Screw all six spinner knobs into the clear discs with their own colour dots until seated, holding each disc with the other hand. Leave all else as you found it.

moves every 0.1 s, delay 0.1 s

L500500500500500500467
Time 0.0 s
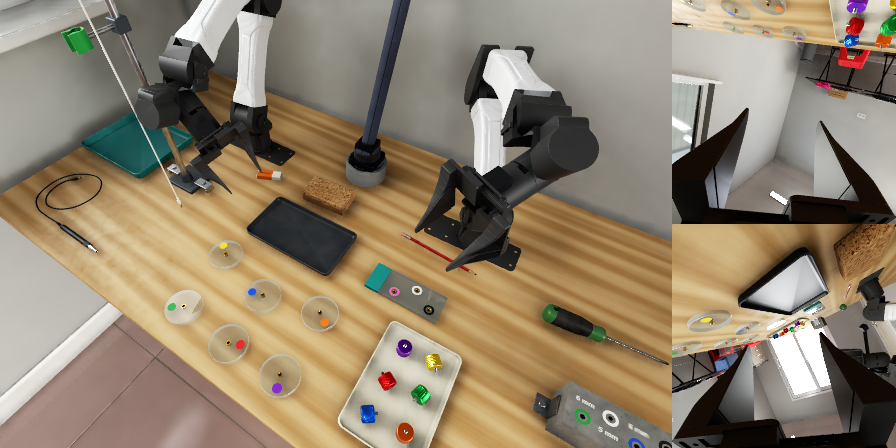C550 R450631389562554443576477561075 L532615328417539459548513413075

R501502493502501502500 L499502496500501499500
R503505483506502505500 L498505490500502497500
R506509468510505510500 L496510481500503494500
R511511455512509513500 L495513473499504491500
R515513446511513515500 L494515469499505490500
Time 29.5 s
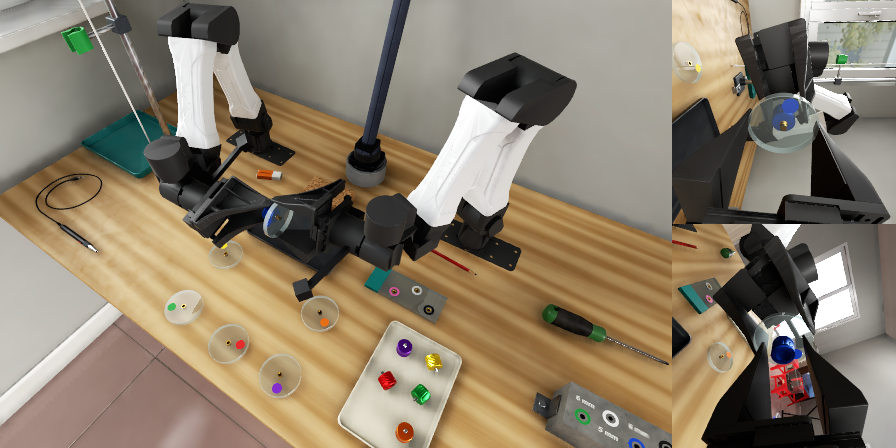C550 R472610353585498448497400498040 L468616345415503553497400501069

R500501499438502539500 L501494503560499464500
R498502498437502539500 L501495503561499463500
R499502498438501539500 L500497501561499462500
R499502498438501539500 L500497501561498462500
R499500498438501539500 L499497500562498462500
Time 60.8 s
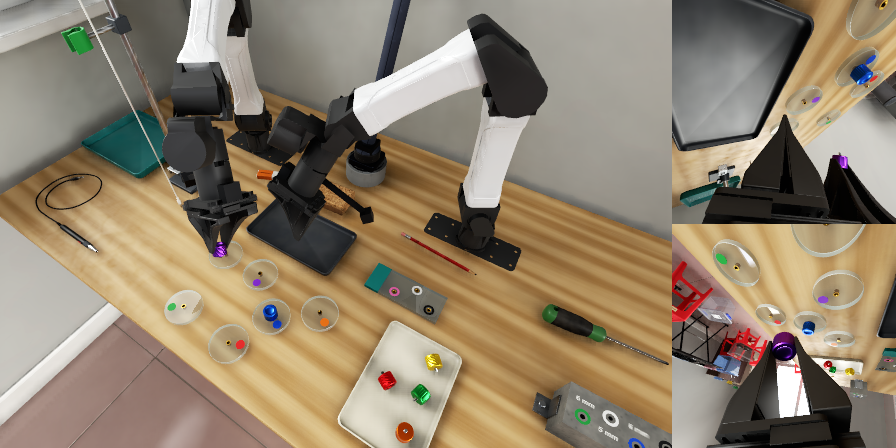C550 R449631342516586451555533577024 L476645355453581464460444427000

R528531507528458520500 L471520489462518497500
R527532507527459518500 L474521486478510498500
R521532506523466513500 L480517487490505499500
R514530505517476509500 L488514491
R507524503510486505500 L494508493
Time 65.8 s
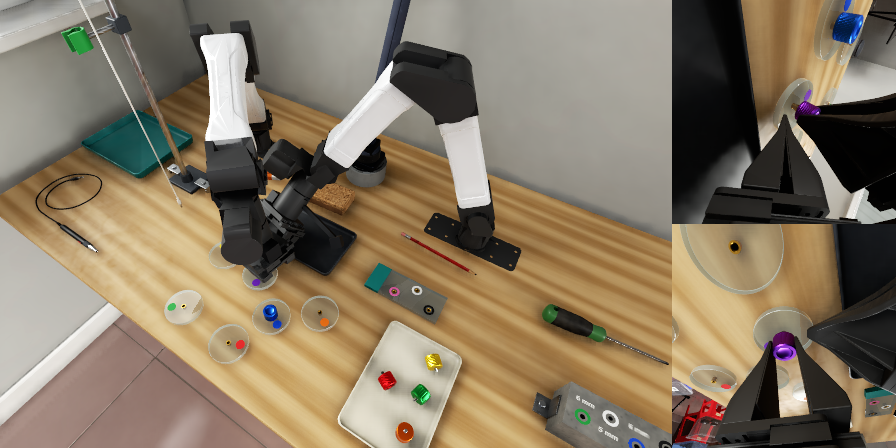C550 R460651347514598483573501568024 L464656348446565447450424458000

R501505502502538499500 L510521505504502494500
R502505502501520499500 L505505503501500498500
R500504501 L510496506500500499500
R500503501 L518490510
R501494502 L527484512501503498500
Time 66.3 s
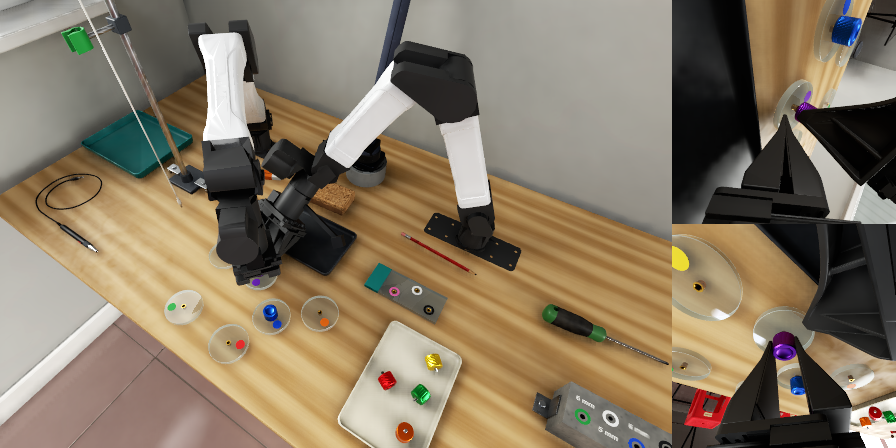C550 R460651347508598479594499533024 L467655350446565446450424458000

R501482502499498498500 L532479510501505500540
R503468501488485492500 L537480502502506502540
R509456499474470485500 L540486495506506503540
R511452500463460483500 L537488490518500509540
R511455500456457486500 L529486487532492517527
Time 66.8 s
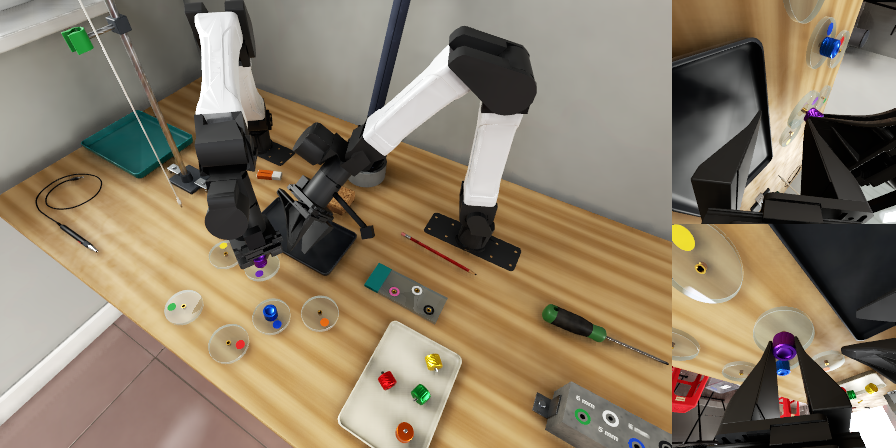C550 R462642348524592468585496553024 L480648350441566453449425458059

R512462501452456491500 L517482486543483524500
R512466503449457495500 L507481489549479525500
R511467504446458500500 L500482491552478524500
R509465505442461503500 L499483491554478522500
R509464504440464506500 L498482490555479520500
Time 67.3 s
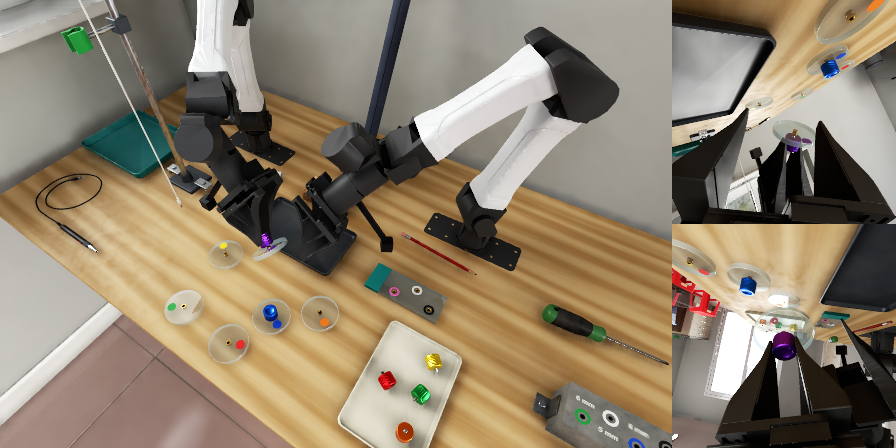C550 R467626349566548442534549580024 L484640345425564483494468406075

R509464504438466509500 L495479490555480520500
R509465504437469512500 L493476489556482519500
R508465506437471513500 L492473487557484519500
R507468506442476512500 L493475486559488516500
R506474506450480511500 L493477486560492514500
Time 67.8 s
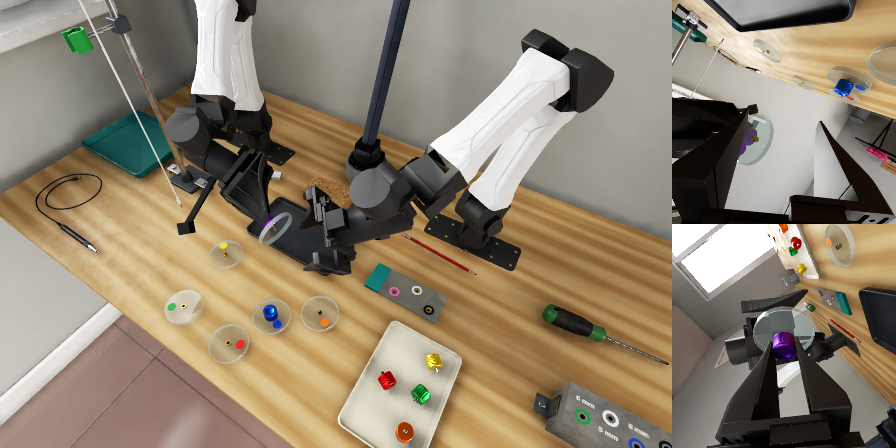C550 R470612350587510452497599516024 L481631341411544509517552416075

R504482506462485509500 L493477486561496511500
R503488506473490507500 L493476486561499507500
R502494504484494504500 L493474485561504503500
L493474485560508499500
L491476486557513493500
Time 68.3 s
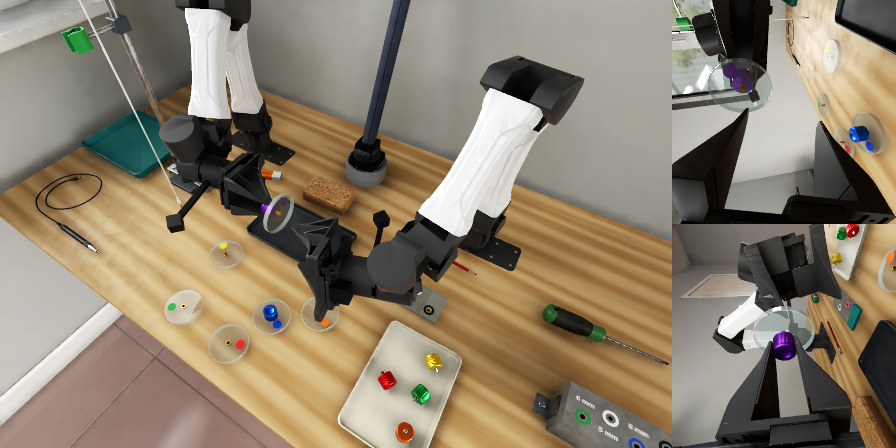C550 R472608352593502463489597479024 L478621335407516533511598484075

L488480490550515489500
L482487499535512489500
L478494508519507493500
L479499514508504497500
L483500511
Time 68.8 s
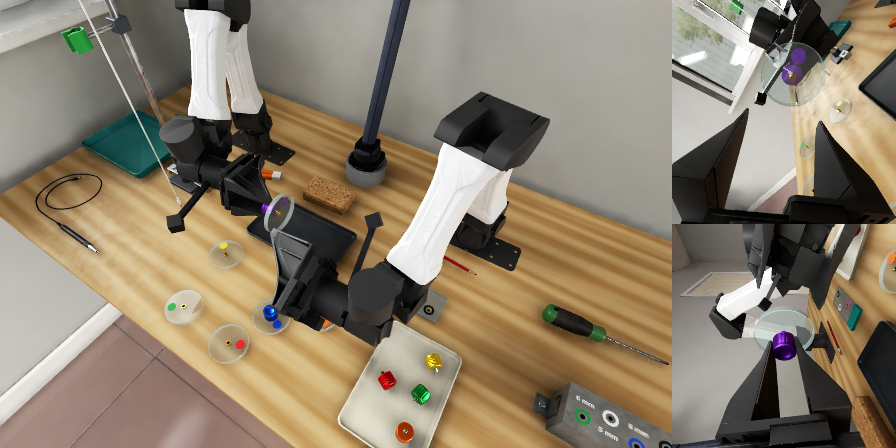C550 R472608352593502463489597479024 L471614334415502552524590537075

L490501505
L495500502
hold
hold
L496501505499499500500
L494501510499498499500
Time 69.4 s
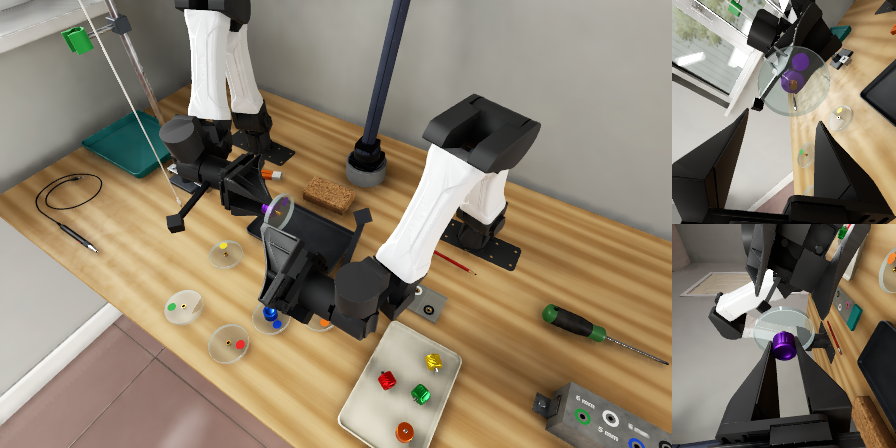C550 R472608352593502463489597479024 L468615337415502553525589538075

L495499518
L499495522500497499500
L503493522500498499500
L506493519
L506494514
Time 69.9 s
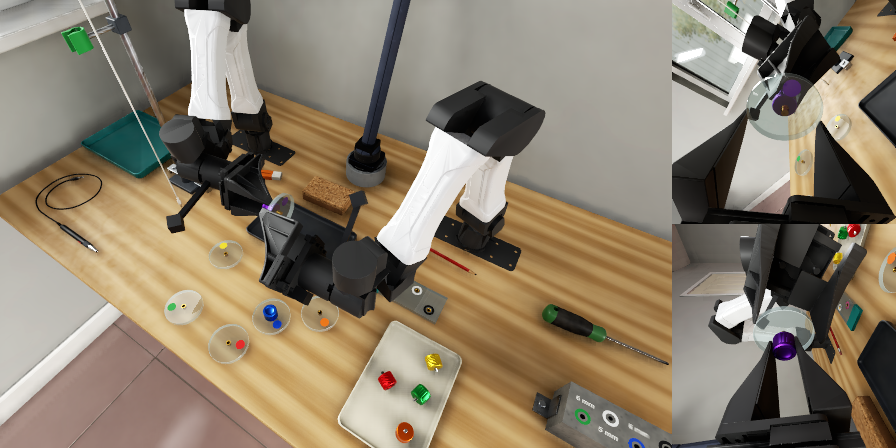C550 R472608352593502463489597479024 L467613344414503550525589538075

L504496510
hold
L501499503
hold
L500499502500500499487
hold
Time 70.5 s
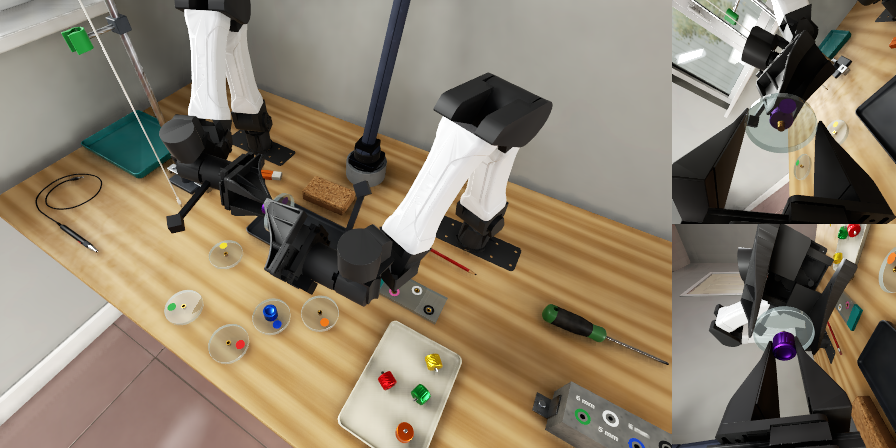C550 R472608352593502463489597479024 L468612347414503550525589538075

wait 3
L500501502501500499492
hold
hold
R499498500498500500516
R500499501499501500500
R500499501500504499500
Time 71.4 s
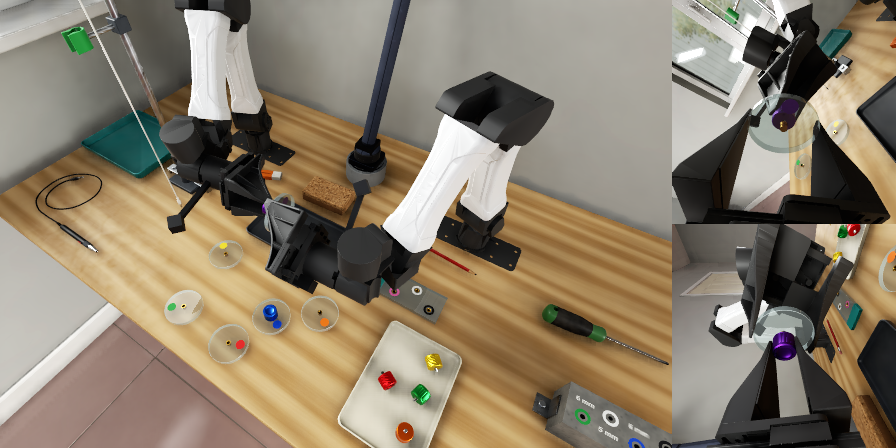C550 R472608352593502463489597478040 L468612347413504550525589538069

R499500500499508499500
R500498500498511498500
R501497501498511498500
R501496501498509497500
R501496501498506498500
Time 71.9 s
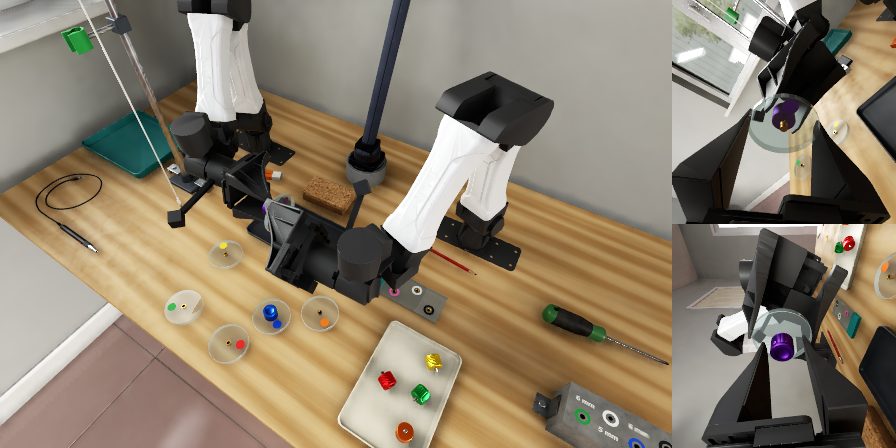C550 R472608352588500452489597480040 L468612347413504550525589538069

hold
hold
R501499501500501499500
hold
hold
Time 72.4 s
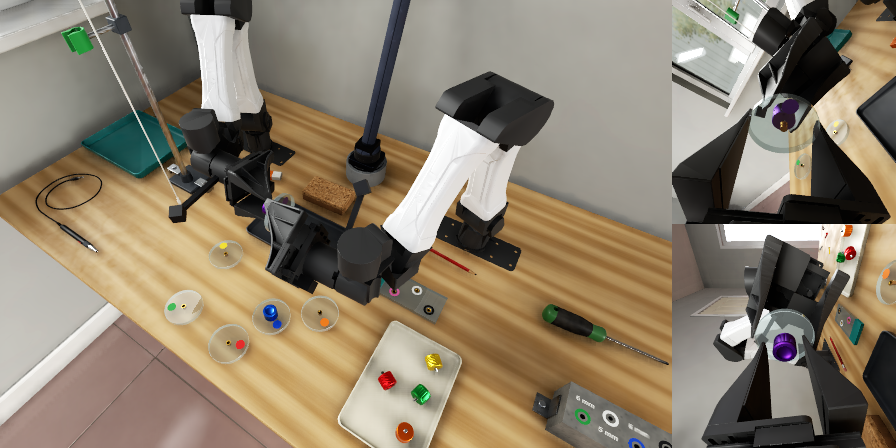C550 R472608352585498448489597479040 L468612347413504550525589538069

hold
R502497500519499488480 L500497500480500513500
R503496499538498476500 L500494499458501526500
R502496498552498468500 L499493500443501535500
R501496498556498465500 L499494500438501538500
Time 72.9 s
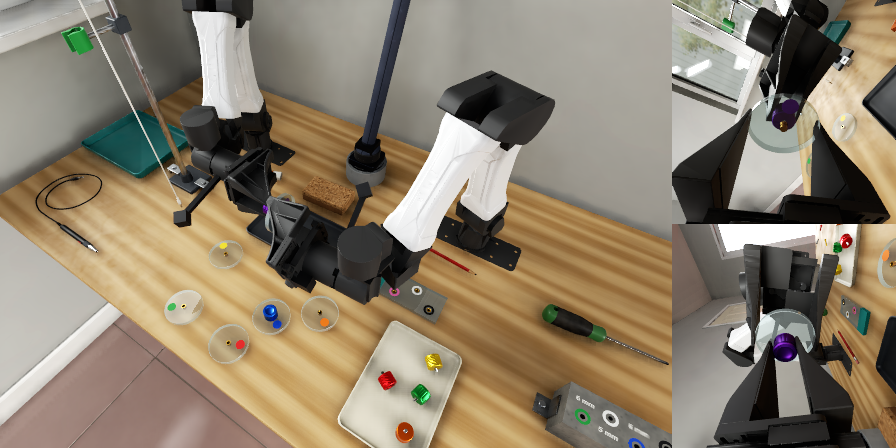C550 R472608352586498448506600507024 L469612347413503550509599510069

R502501499559498464500 L501499500438501538500
R502504500560498464495 L501501501438502538500
R502503502560498464500 L500501501438502538500
R502502503560498464500 L500501501438502538500
R503502503559498464500 L500502500438501538500
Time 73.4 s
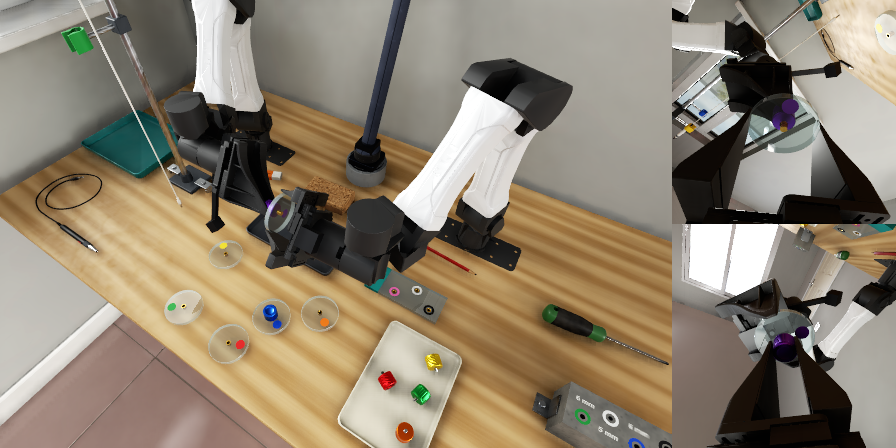C550 R472609351585498448546552572024 L469612347414500550462566435069

R503501503559498463500 L500501499438501538500
R503500503559498463500 L499501499438501538500
R502498503559498463500 L499500498437501539500
R502498503559498463500 L499500499437501539500
R502498503559498463500 L499500499438501539500
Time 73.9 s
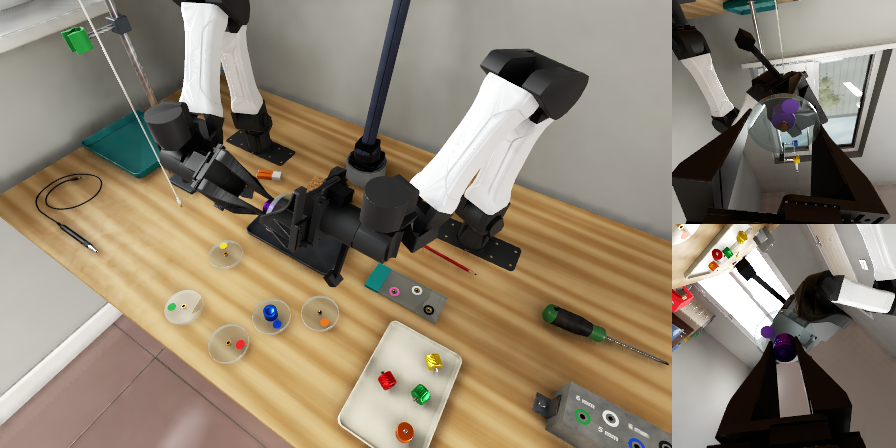C550 R472609352585498447546452575024 L469613346415499553451463421069

R503499503559498463500 L498501499439501538500
R503500503560498463500 L498501498439501538500
R501500502560498463500 L498500498438501538500
R501500502553498467516 L499499498445501535500
R500498502519499488500 L498497499479500514500
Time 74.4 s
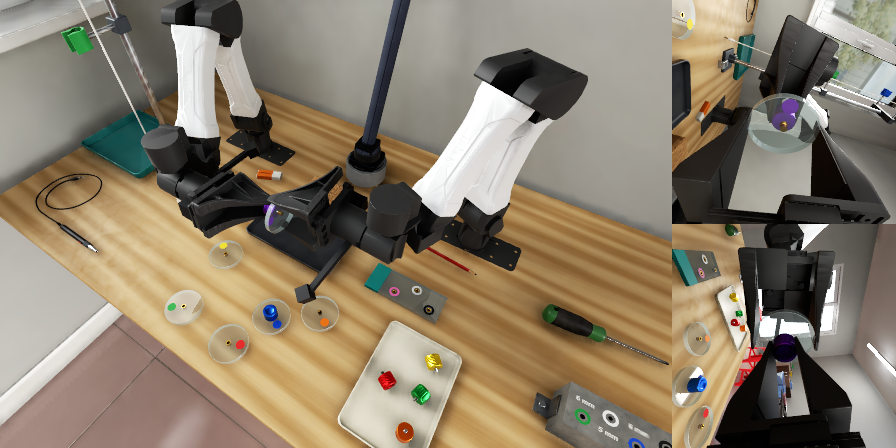C550 R473609353585498447495400495024 L469613346417502555498400501069

R499497501481500512500 L498494500518499490500
R501498501453500529500 L499493498545497473500
R501499500441501537500 L499492498556498466500
R500500499438501539500 L499494499559498464500
R500502499438501539500 L500496501561499463500
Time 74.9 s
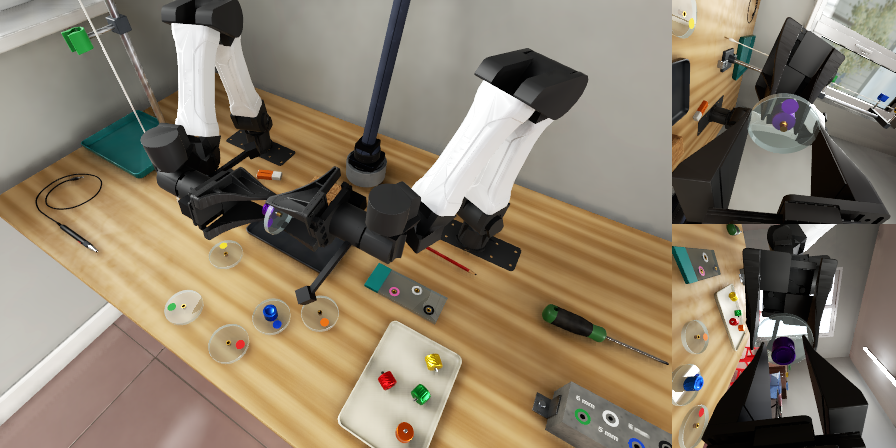C550 R473609354585498447519408534040 L469613345416501554475410463069

R500502498438501539500 L501497500561498462500
R499502498438501538500 L500495500561498463500
R499500497438501538500 L499494500561498463500
R499499497437501539500 L499495501562499462500
R500497498437502539500 L500495500562499462500
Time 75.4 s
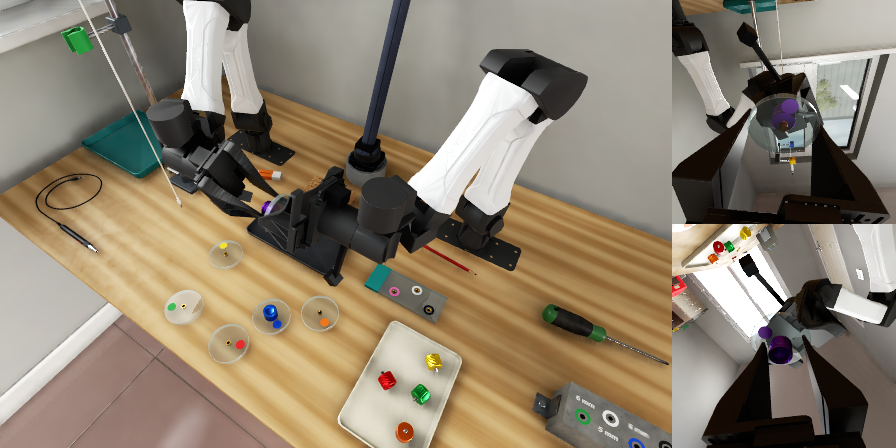C550 R473609352585498448552494585040 L469613346415500552448500415069

R499497499437502539500 L499494500562498462500
R500498499437502539500 L499494499561498463500
R500499499438501539500 L498495500561498463500
R500498500438501539500 L499497500561498463500
R500497501438501539500 L499499500561499462500
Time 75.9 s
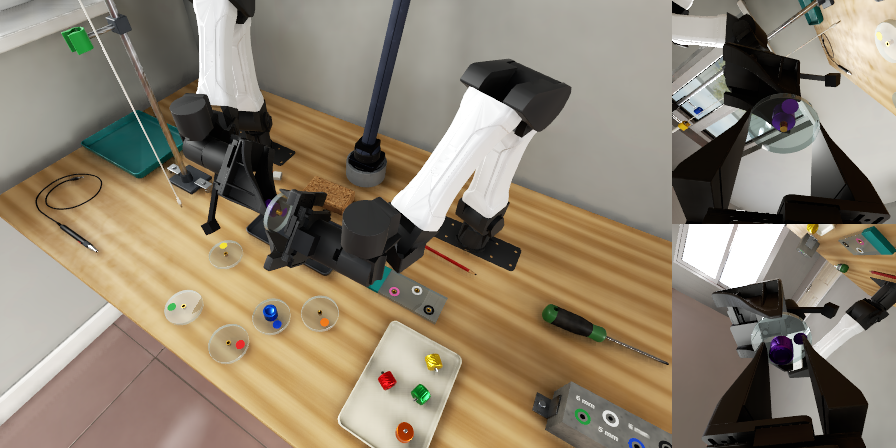C550 R473609351585498448528586542040 L469612346413502550479589461069

R500498502438501538500 L499498500561499462500
R500499503445501534480 L499498499555498466500
R501496501478500513500 L500495498520499489500
R501495499518499488500 L501492496481500514500
R499498498546499471500 L500494499452501531500
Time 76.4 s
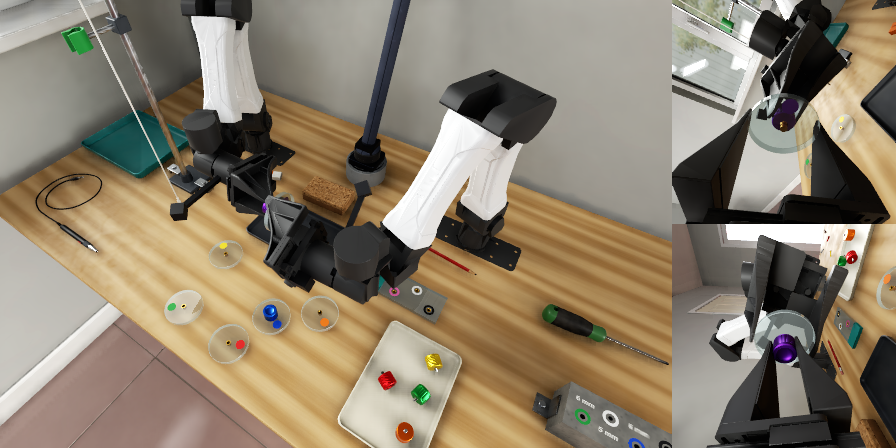C550 R473607352585498448488597477024 L468612347414504551519595525069

R499499499557498464500 L501495500440501538500
R501499500560498462495 L501497500437501541500
R501500501561498462500 L501499499437501541500
R500502501563498461500 L501500499436501540500
R501503502563498461500 L501499499436501540500
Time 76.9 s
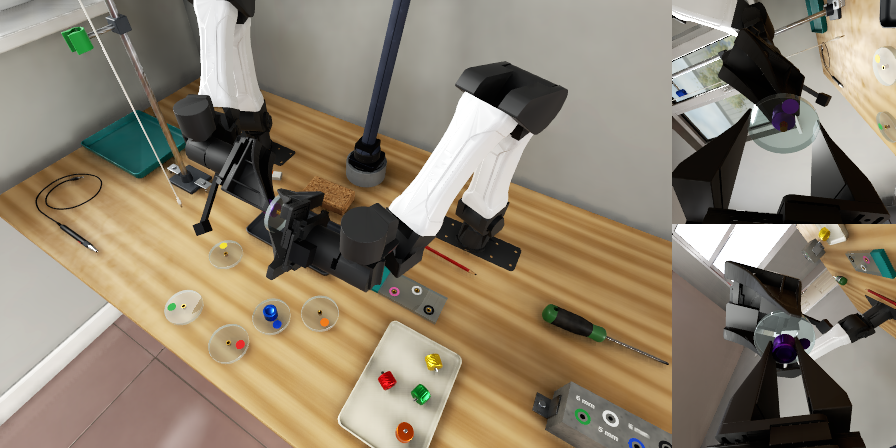C550 R472608351585498448533580550024 L469612347414501550473583452069

R501501502562498461500 L500498498436501540500
R501502503562498462500 L500499498437501539500
R501501503563498461500 L500499497437501539500
R501499504563498461500 L500498497437501540500
R501499504563497461500 L500498497437501540500
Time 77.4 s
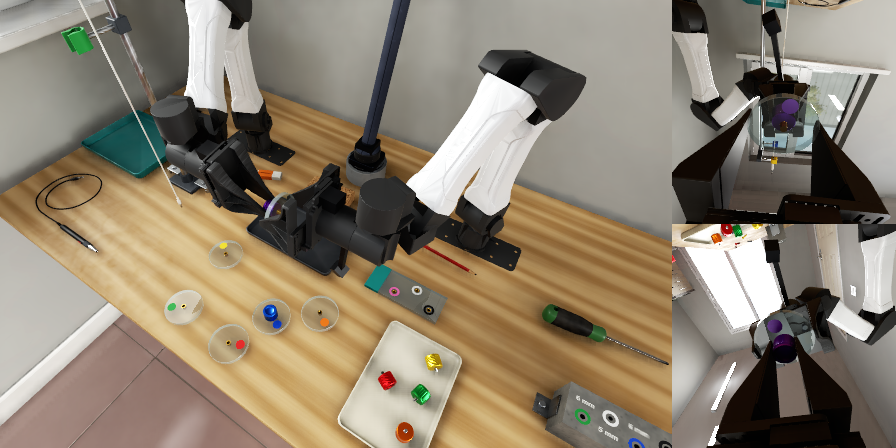C550 R473609352585498447550471582024 L469613347415500553449475418069

R501499505563497461500 L500499498437501539500
R501500506563497461500 L500499498438501539500
R501501506564498461500 L499500497438501539500
R501500504564498461500 L499499496437501540500
R501500503557498465516 L499498496444501536500
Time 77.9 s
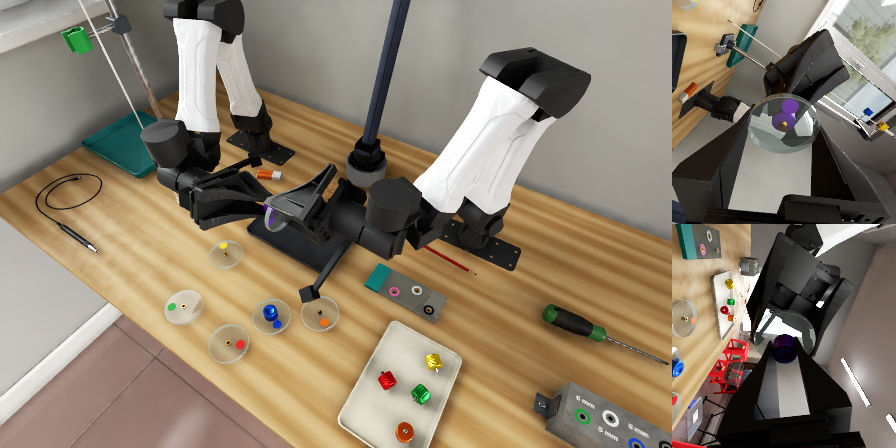C550 R473609353585498447508402516024 L469613346417502556486403482069

R499499502522498486500 L498496497478500514500
R498497501482499511500 L499493498517498490500
R500499500454500529500 L499494498545497473500
R500499499441501536500 L500493497557497466500
R499501499438502538500 L499495499560498464500
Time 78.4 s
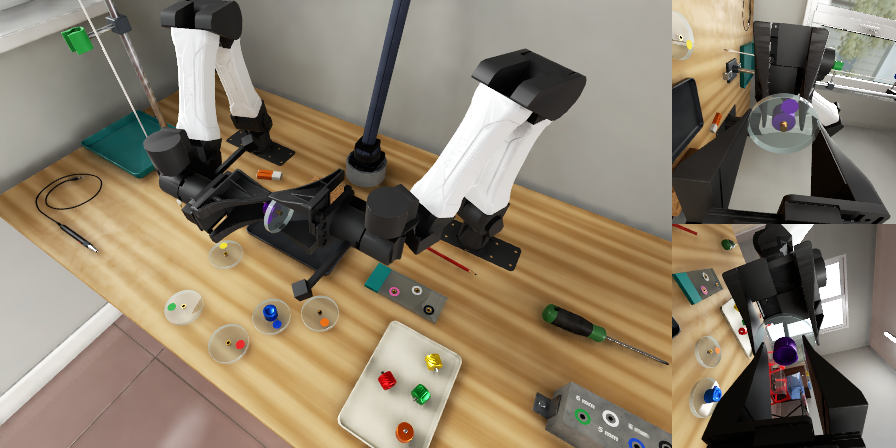C550 R474608354585498448508402516040 L469613345416502555486403481069

R498503499437502539500 L499497500561498463500
R499503498437502539500 L500497500561498462500
R499502498438501539500 L500495500562498462500
R499500498438501539500 L500495500561498463500
R499498498438501539500 L499496500562498463500
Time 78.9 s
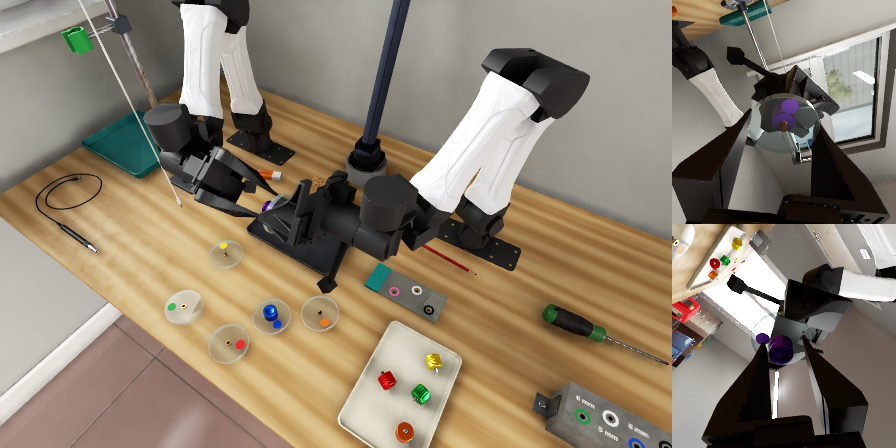C550 R473609353585498448550472582040 L469613346415500552449478417069

R499497497437502539500 L499496499562499463500
R499497497437502539500 L499495499561499463500
R499499498438502539500 L499494498560499463500
R500499499438501539500 L498493499560498463500
R501499500438501539500 L499496499561498463500
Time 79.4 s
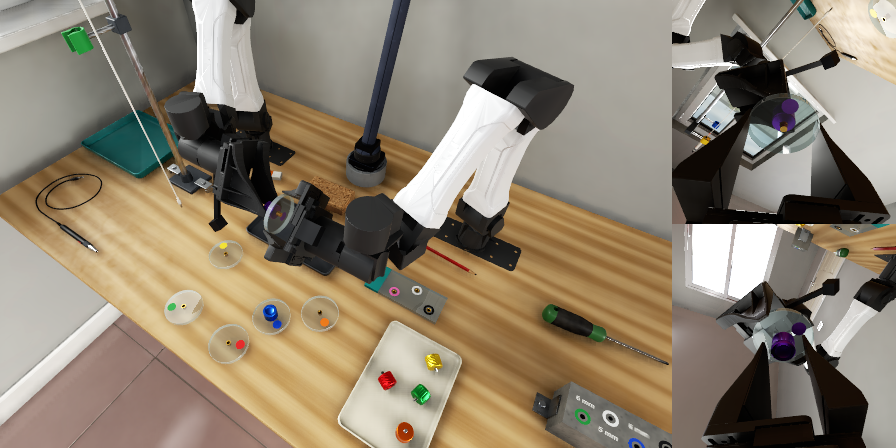C550 R472609351585498447537573557040 L469612346414501551469577445069

R501497501437501539500 L500498500562498462500
R501498502438501539500 L499499500562498462500
R500499503442501536500 L499499500559498463500
R501499503459500525500 L500500499541499474500
R502500503478500513500 L500499498521499487500
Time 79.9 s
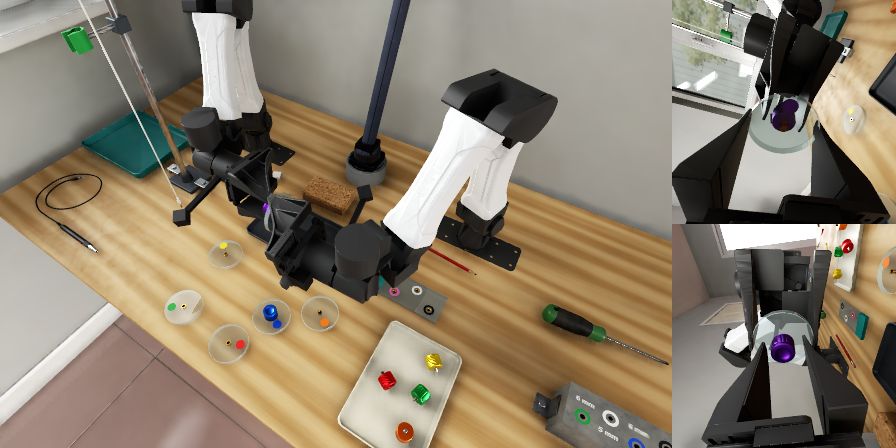C550 R472608351585498448485595472040 L468612347414504551523592531069

hold
hold
R499499497520499487480 L500496500479501514500
R500497495541497474500 L499493499457501527500
R499496494555497465500 L499492500442502536500
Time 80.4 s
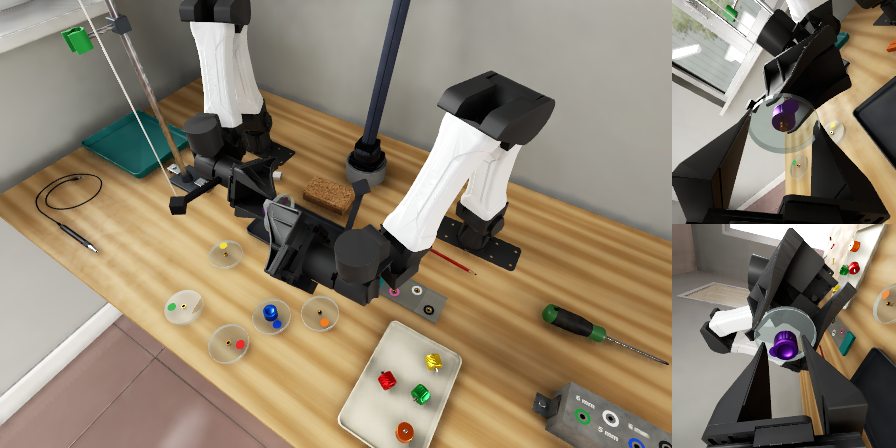C550 R473608352586497448487595473024 L469612346414505550522593530069

R500496496559497463500 L499493501437503539500
R501499498561498462500 L501497500437503539500
R501500499562498462495 L501500501437503539500
R501502501562498462500 L500500501437503540500
R501503502563497462500 L500500501437503540500
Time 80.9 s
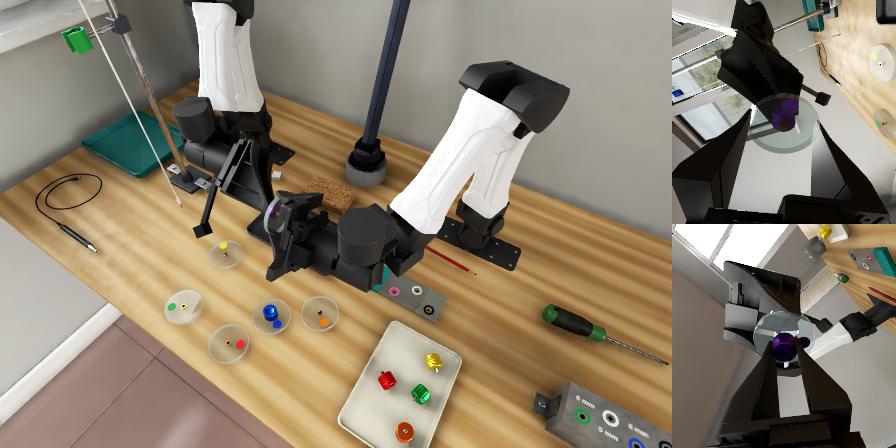C550 R472608350585497448538572558024 L469612346414503550469576443069

R501503503563497462500 L499499500437502540500
R501501503564497462500 L499499499436502540500
R501500504563498462500 L499498498436502540500
R502499505563498462500 L498498498436502540500
R502499504563497462500 L498499498436501540500
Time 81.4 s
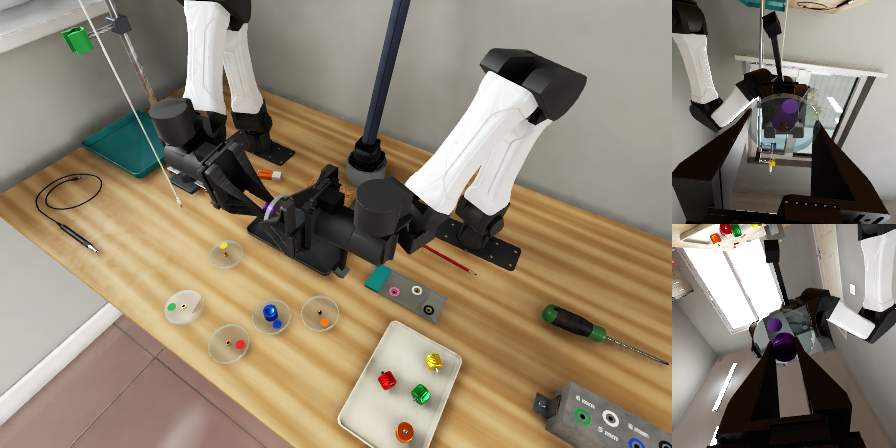C550 R472609351585497448551482584024 L469613346415501552448487416069

R502499504563497461500 L498499497437501540500
R502500504563497461500 L498500496438501539500
R502500504563498462500 L499499496438501539500
R502499503563498462500 L499498495438500540500
R502498503556498465516 L500497496444500536500
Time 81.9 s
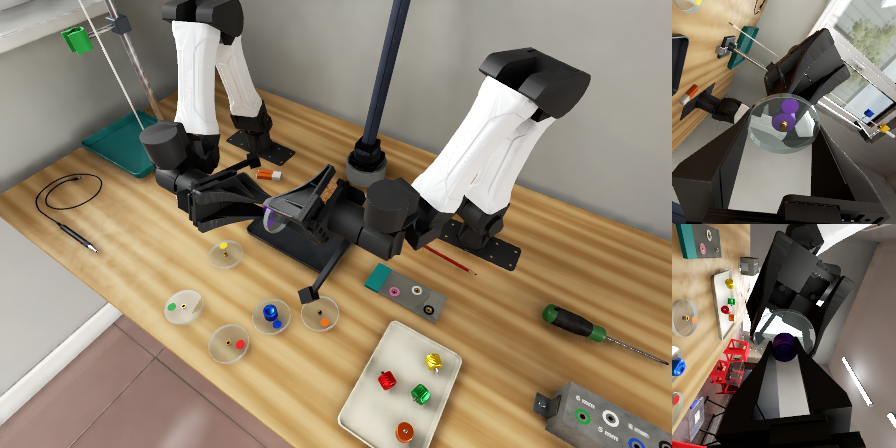C550 R473609353585498447507401515024 L469613346417502555486402483069

R499498502522499486500 L499496498479499514500
R499497501482499511500 L499493498517498490500
R501499500453500529500 L500494497545497473500
R501499499441501537500 L500493496556497466500
R499501499437502539500 L500495499560498464500
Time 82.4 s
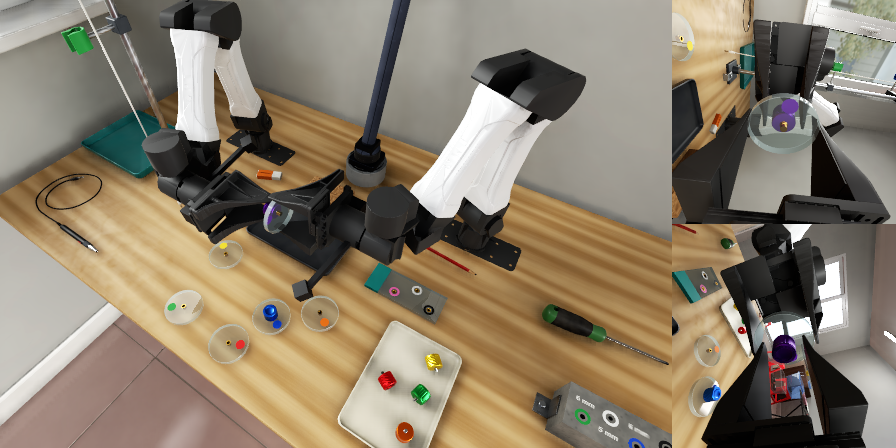C550 R473608353585498448507402516040 L469613345416502554485403481069

R499502500437501539500 L500496499561498463500
R500503499438501539500 L501497500561498463500
R500503498438501539500 L500495501561498463500
R499501498437502539500 L500495501562498462500
R499499498437502539500 L500495501562499462500
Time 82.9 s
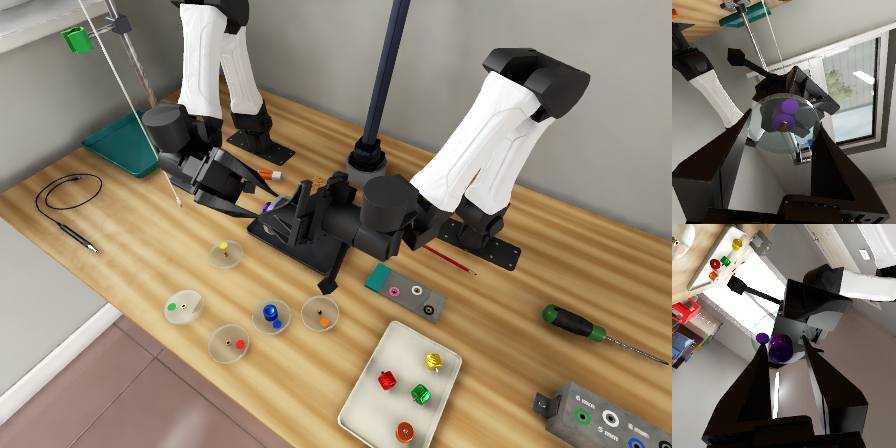C550 R473609352585498448550472582040 L469613346415501552449477417069

R499498498437502538500 L500495501561499463500
R500498498437501538500 L499495500560498463500
R500498498438501539500 L498494499560498463500
R500499499438502539500 L498494499561499463500
R500497500438502539500 L499496499561498463500
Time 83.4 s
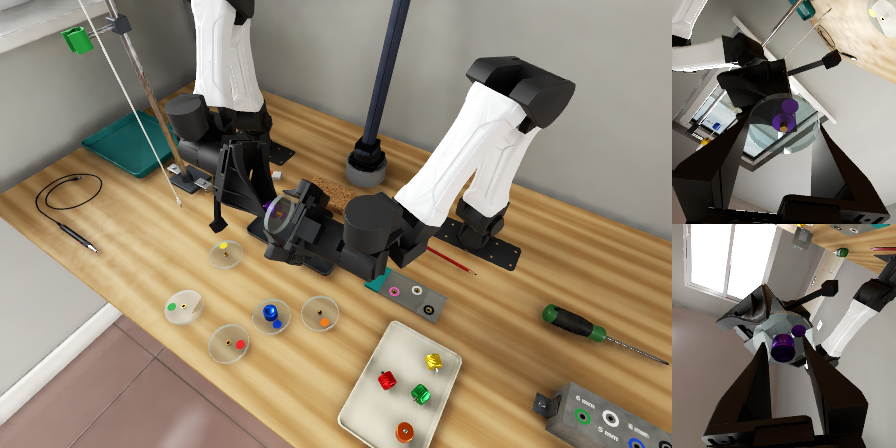C550 R472610351585498448537573557040 L469612346414502551469577444069

R500496501437501539500 L500499500562498462500
R500496502438501538500 L500498500561498463500
R501497502445501534480 L500498499555499467500
R502496501479500513500 L500496498520499488500
R502494498518499488500 L500493497481500513500
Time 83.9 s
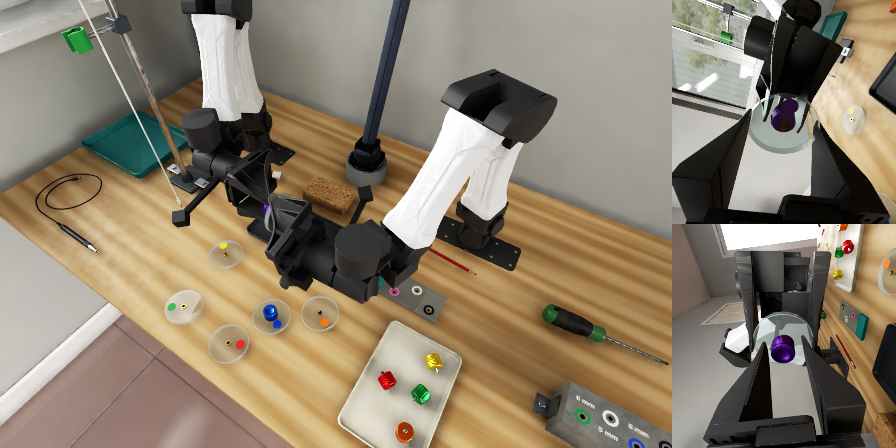C550 R472607351585498447487596474024 L469612347414503551520594527069

R500498497546498471500 L500494499452501531500
R499499498558498464500 L500496500440502538500
R501499500560498462495 L501497500437501540500
R502499501561498461500 L501499499436501540500
R501501501562498461500 L501500499436501540500
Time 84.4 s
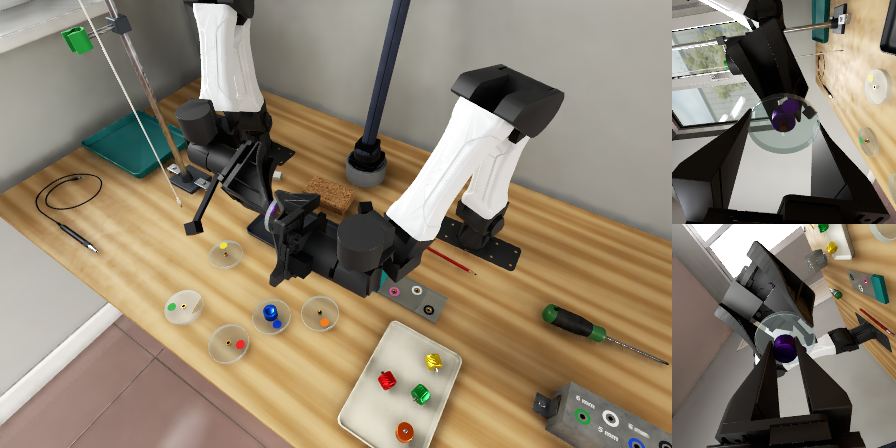C550 R472608350585498447528586543024 L469612347414502551477588459069

R501501501562498462500 L500500499437501539500
R501501502562498461500 L500499498437501539500
R501500502562498461500 L499499498437501539500
R501500503562498461500 L499499499437501539500
R501499503562498461500 L499499499437501540500
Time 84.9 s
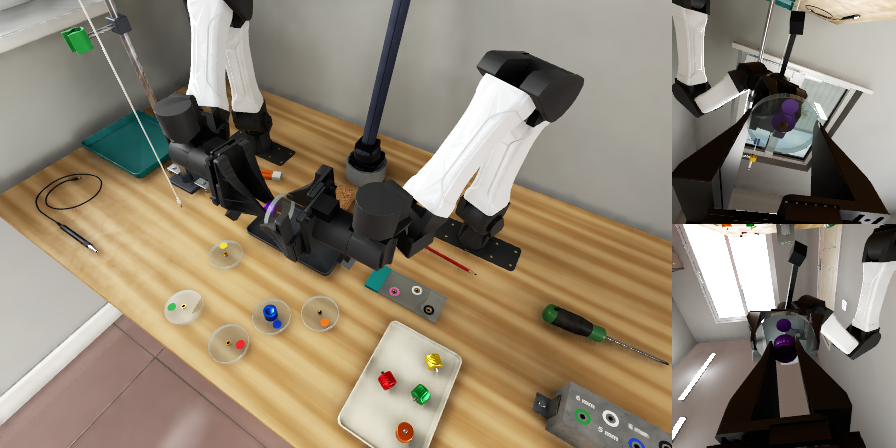C550 R472609351585498447552492585024 L469613346415500552448496415069

R501498503562498461500 L499499499437502540500
R501497503562498461500 L499500499436502539500
R501498503562498462500 L498500499437501539500
R501499504562498461500 L498499499437502539500
R501499502563498461500 L499498498438502539500
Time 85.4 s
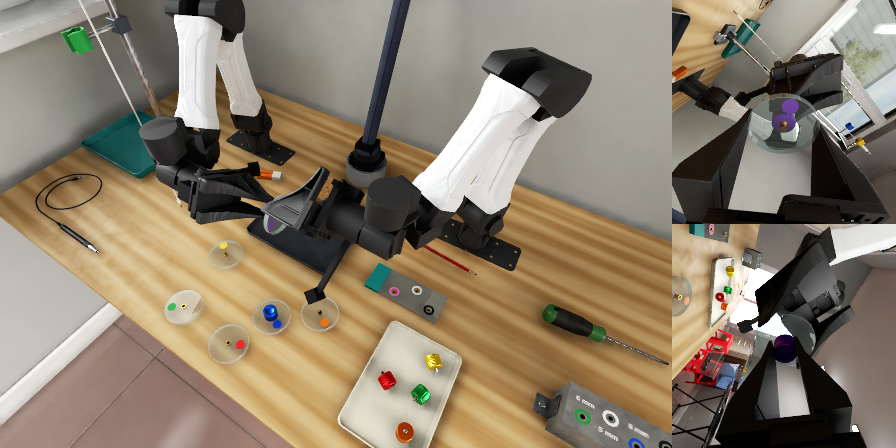C550 R473610352585498447524412541024 L469613346416502554471414457069

R501499501556498465516 L499498499444501535500
R499498500522499487500 L499496500478500515500
R498497500482500511500 L499493498517499491500
R500499500454501529500 L499494499545498473500
R500500499441502536500 L500493500557498466500
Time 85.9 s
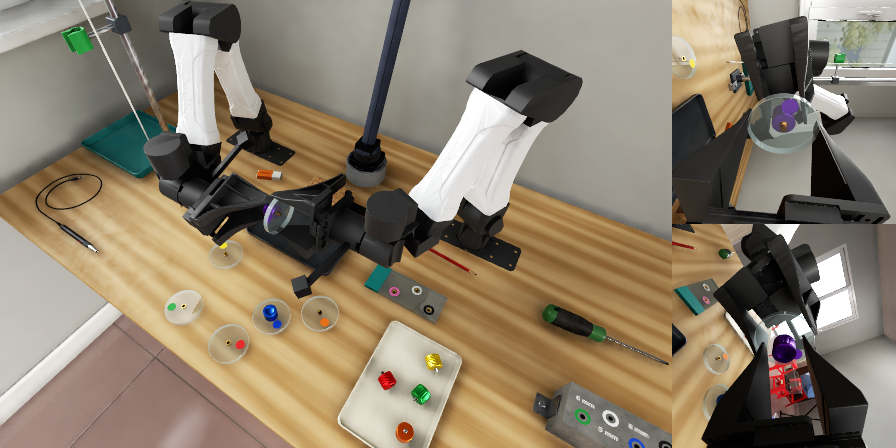C550 R473608353585498448497400499040 L469613345416502554497400499069

R500500499437502539500 L500494501560498464500
R499501498437502539500 L500496501561498463500
R500501498438501539500 L500497500561498463500
R500501498438501539500 L501495500562498463500
R499500498438501539500 L500495500562498463500
